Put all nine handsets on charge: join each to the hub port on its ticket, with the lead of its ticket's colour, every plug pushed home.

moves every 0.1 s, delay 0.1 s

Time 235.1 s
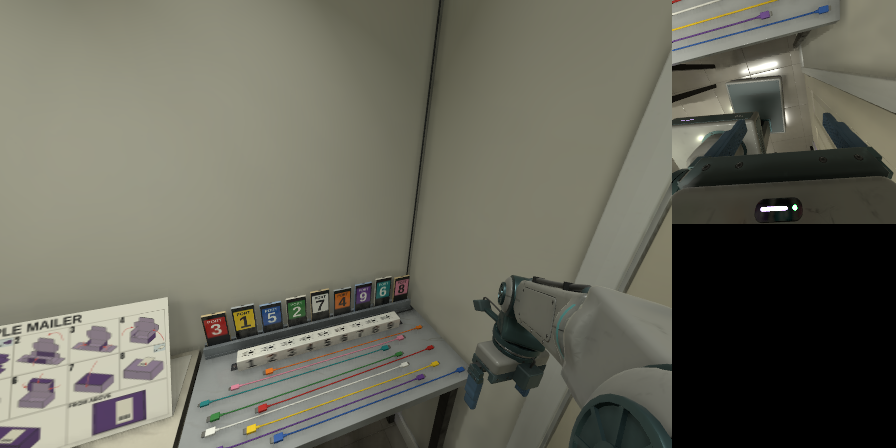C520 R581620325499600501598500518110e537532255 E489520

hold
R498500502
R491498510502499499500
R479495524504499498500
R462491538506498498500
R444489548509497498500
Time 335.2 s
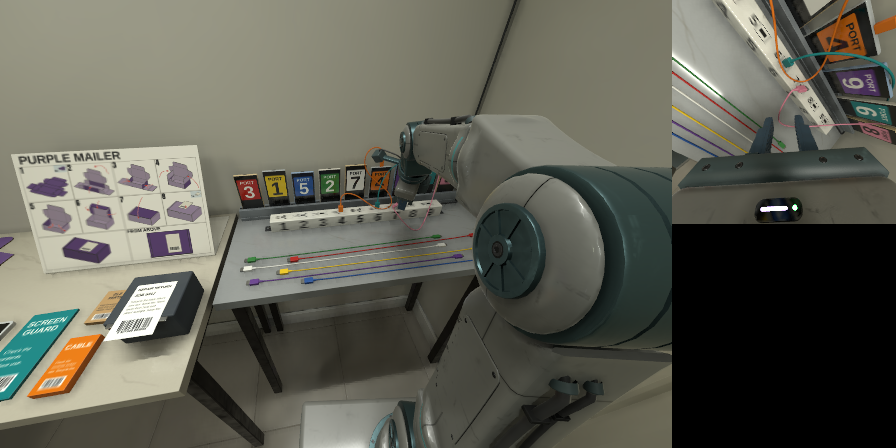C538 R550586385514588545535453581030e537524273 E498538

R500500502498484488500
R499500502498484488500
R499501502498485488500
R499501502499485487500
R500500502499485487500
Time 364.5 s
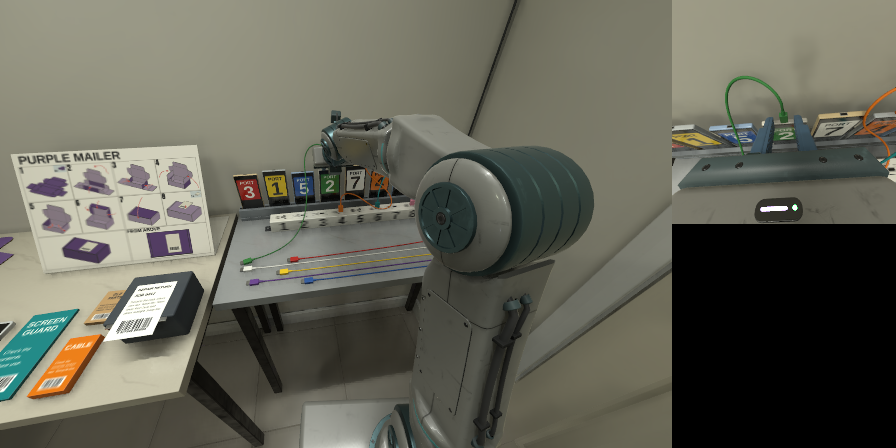C538 R497572415488560579599500515028e533527287 E498538

R506493469493503503500
R507493463490505505500
R507494459487507507500
R505495460485508508500
R503497463484509508500
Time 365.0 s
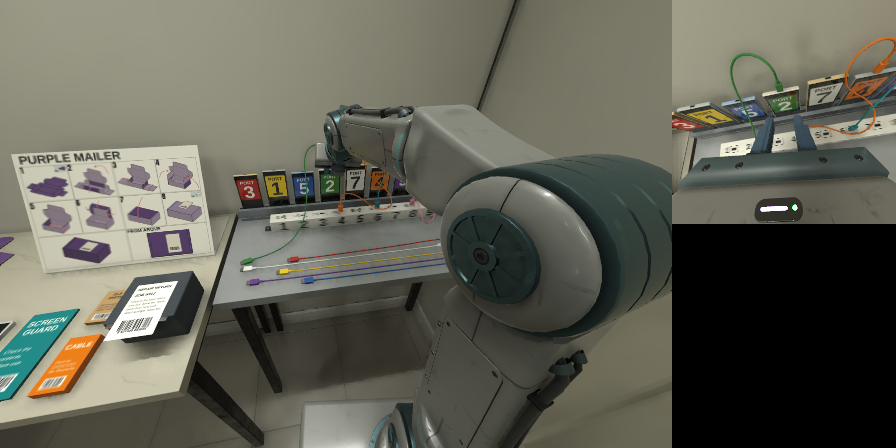C538 R500569397488572568599512505028e534524274 E498538

R500500468484509508500
R495503472484508508500
R490504476484508508509
R487505479484509508500
R484506481484509508500
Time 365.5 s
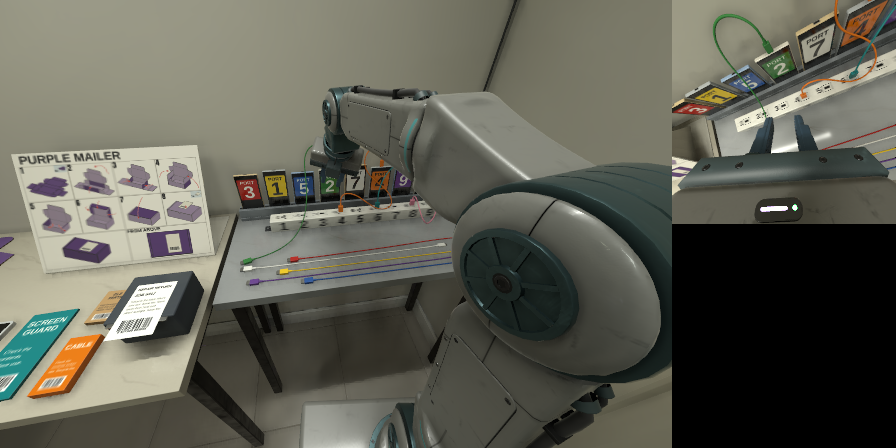C538 R497570383486586548596525485037e534524272 E498538

R482508482484508509500
R480508484484508509500
R479509486484508508500
R477509486484508508500
R476510487484509508500
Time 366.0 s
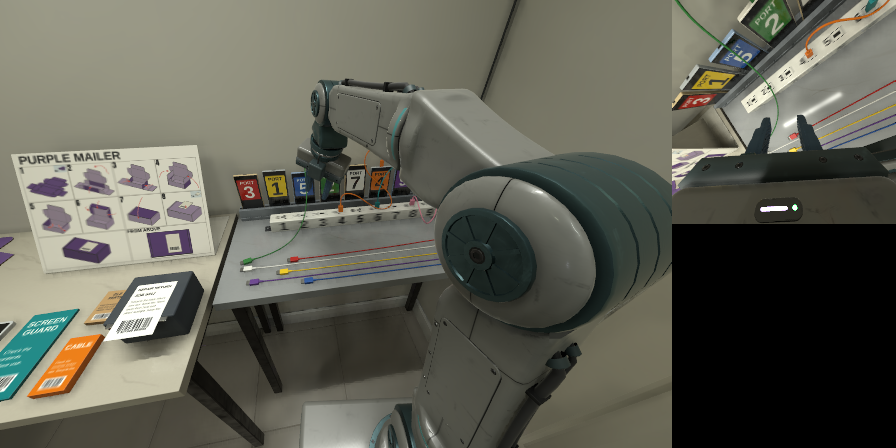C538 R487574375477594526588531463037e533525279 E498538

R475510488485509508500
R474510489485508508500
R474510489485508509500
R474510489484508509500
R474511489484508509500
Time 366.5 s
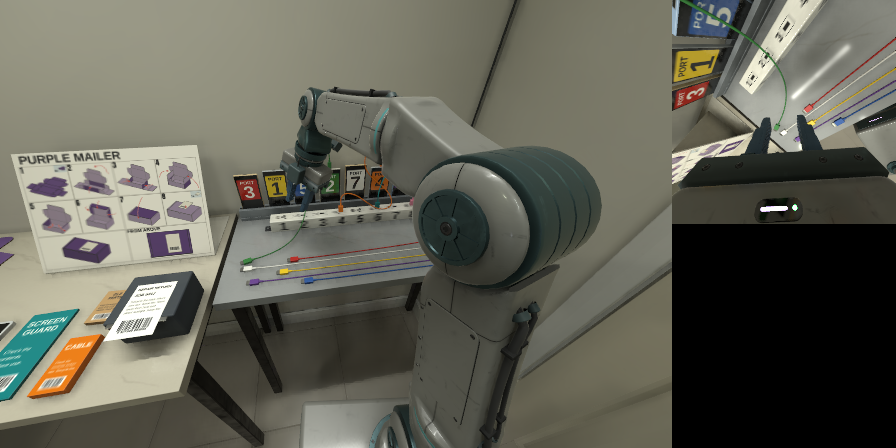C538 R473579369466594505576531442037e531527287 E498538

R474512490485509508500
R475512490485509508500
R475512490485508509500
R476513490484508509500
R477513490484509509500
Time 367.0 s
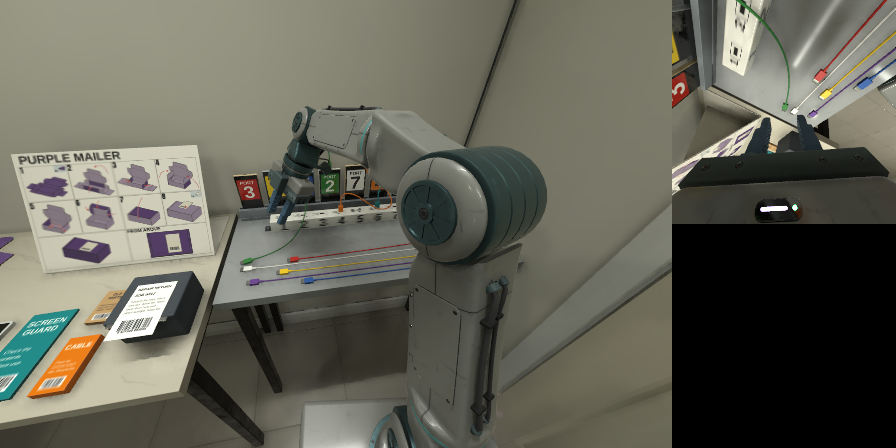C538 R459586363450585485560521423037e530529295 E498538

R478515491485509508500
R479516492485508508500
R482519492485508509500
R486523494485508509500
R489527495487508508500
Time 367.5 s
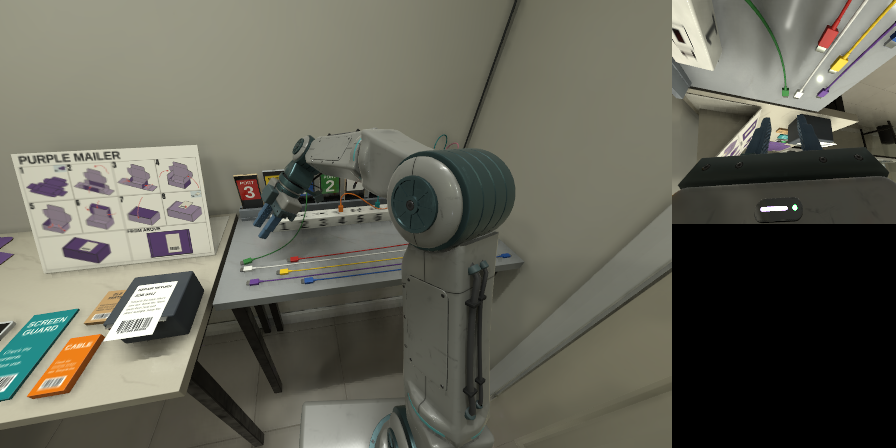C538 R451595360436572473547509412037e529532302 E498538

R489530495489506506500
R490527495492504504500
R492522496495502502500
R494515497
hold
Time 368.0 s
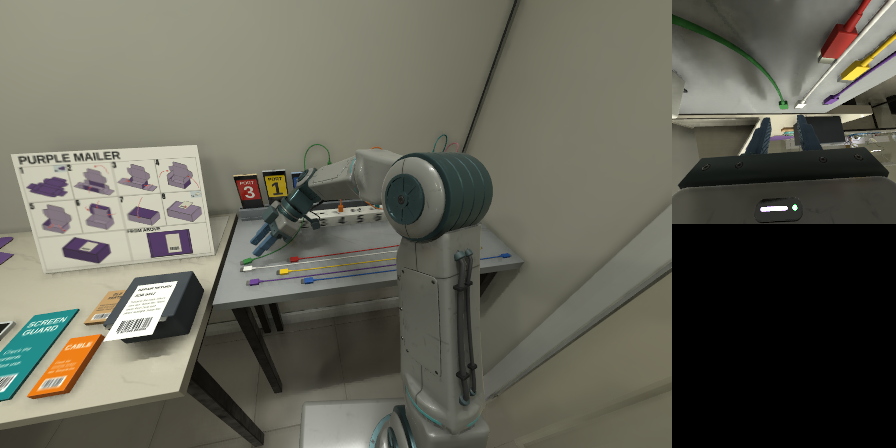C538 R446607358430564469541500409037e529535308 E498538

hold
hold
hold
R493506497500498500485
R487511495500496500500
R487513495
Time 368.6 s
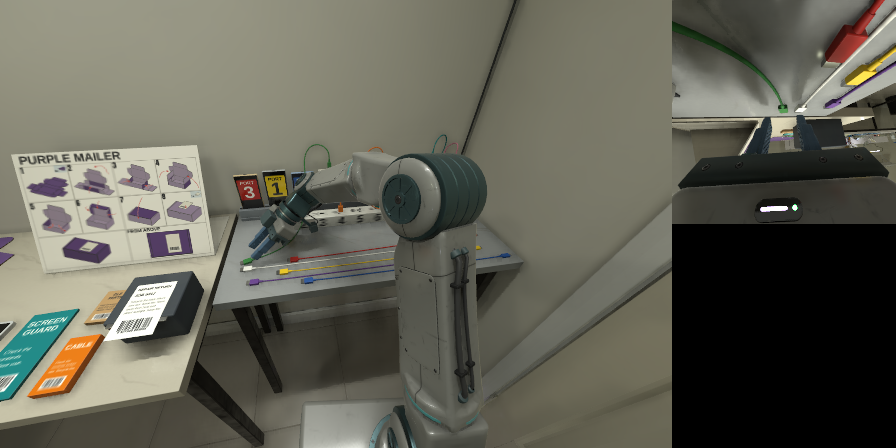C538 R442610357431565467544500410022e528536310 E498538

R492509496
R497507498
R499506499
R500504500
R500502500
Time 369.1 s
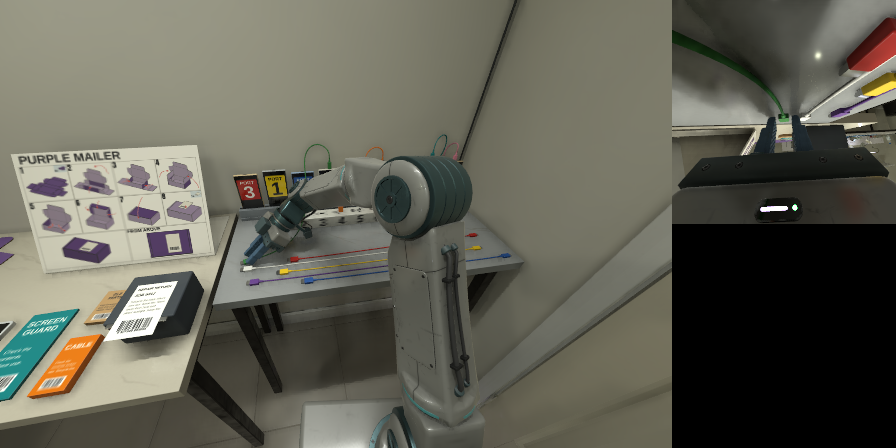C538 R441613356431565467544501410022e527537311 E498538

hold
R501500500500500500478
hold
hold
R500500500
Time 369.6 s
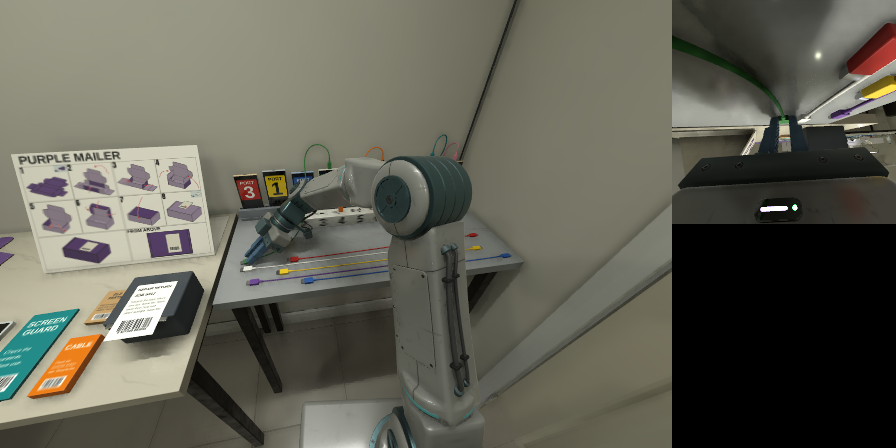C538 R441613356431565467544501410014e527537312 E498538

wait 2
R500492500503498499500
R501484501506496498500
R504477501509494496500
R506477502510493494500
R509477504513492493500
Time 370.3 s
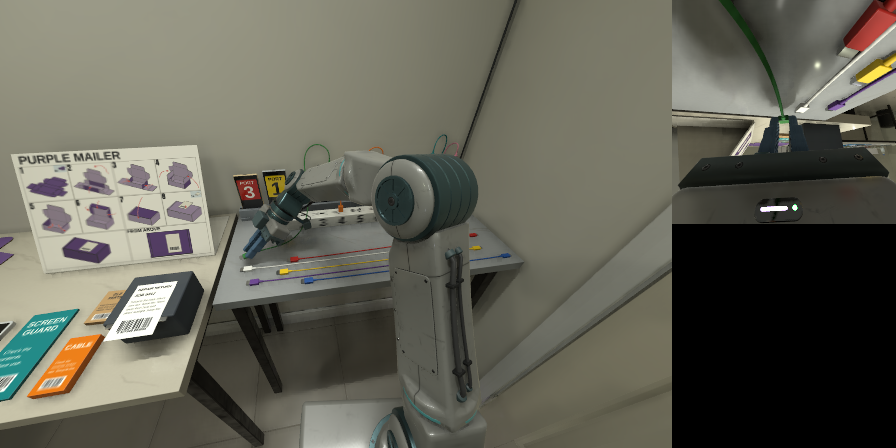C538 R443605357439573470552509415014e526535307 E498538

R511479505514491493500
R513482505515490492500
R513485506516490492500
R514488507516489492500
R515490507516489492500
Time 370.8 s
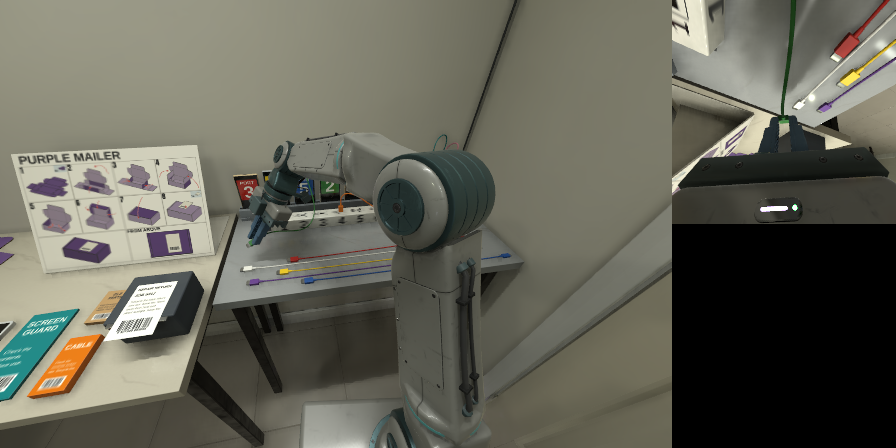C538 R449597359452586481566521428014e525532300 E498538

R516492507516490492500
R516492507516490492500
R516493507516490491500
R516495507515490491500
R517496507515490492500
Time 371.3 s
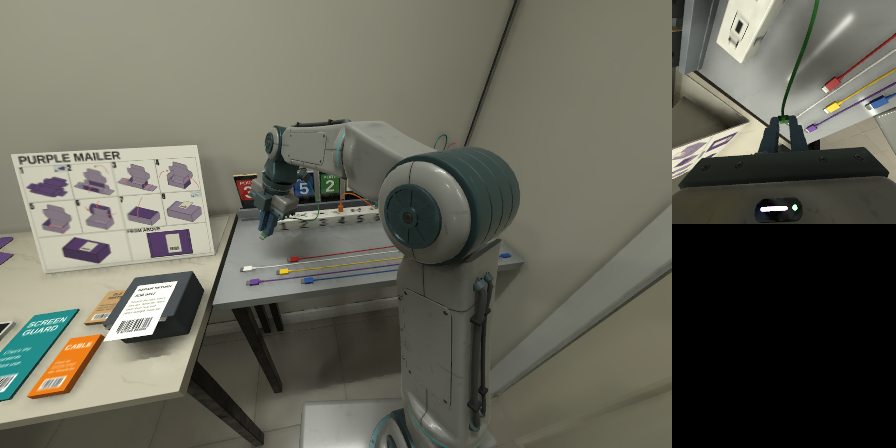C538 R457593363468595499581527448014e526529293 E498538

R518496508516490492500
R517497508516490492500
R516497507516489492500
R517498508516489492500
R517497508516490492500
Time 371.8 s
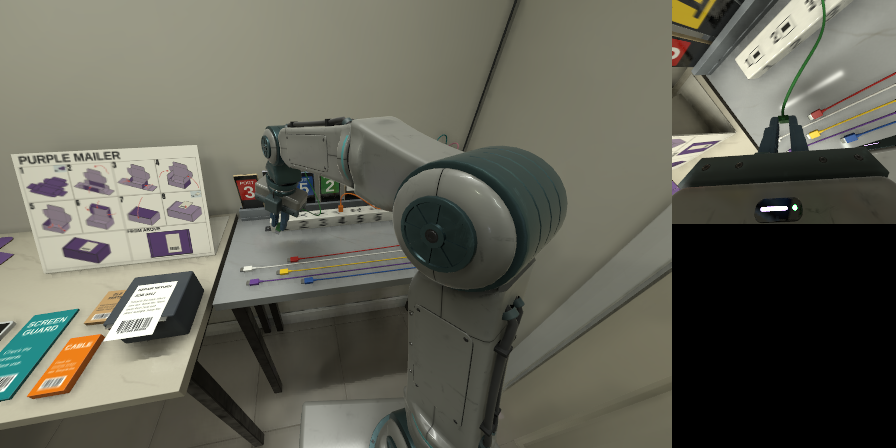C538 R466592367479596520593526472014e528526284 E498538

R516498509516490492500
R516498509516490492500
R516499510516490492500
R516499511516490492500
R515501512515490492500
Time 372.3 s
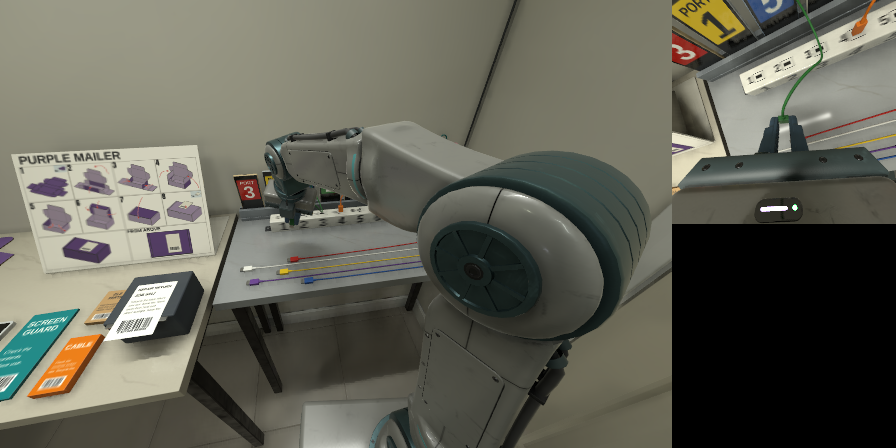C538 R475591372488588545599515498014e530525275 E498538

R513501514515490492500
R509506521515490492500
R504510528515491493500
R499513534511494495500
R496511535507496497500
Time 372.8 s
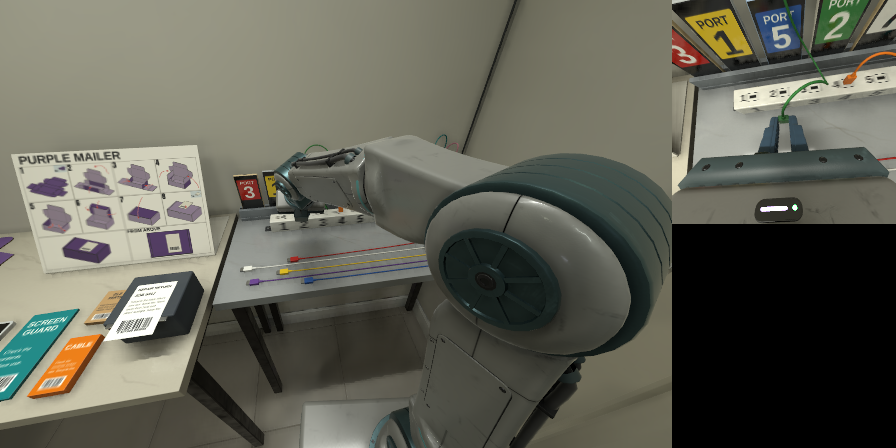C538 R478595383490578562599503513014e530525277 E498538

R495508532504498498500
R496504523
R498501512
hold
hold
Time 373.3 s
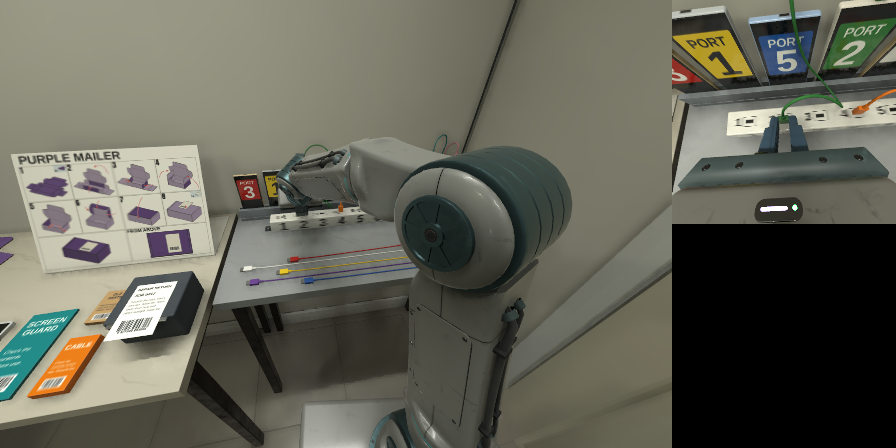C538 R476597393490576564599500515014e528527286 E498538

R500500500
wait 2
R499502502
R499503503
R499503504
R500502503
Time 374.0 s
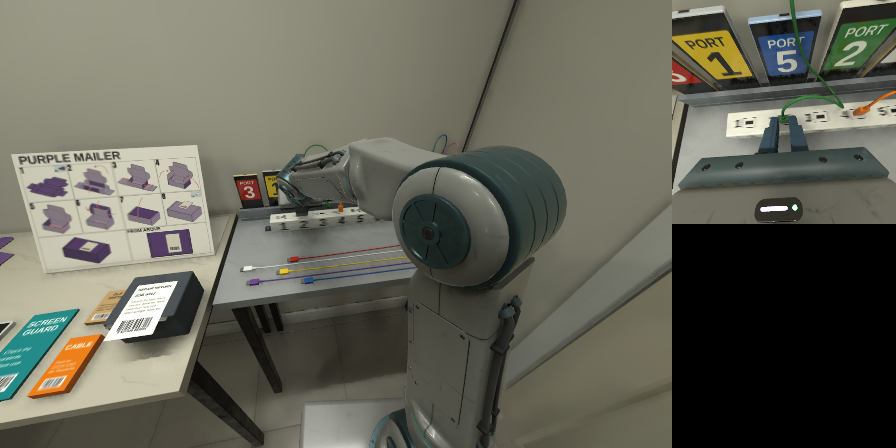C538 R476598394490576564599500515014e527527287 E498538

R499503503
R499504503
R500505501
R501505500499500499500
R500506501
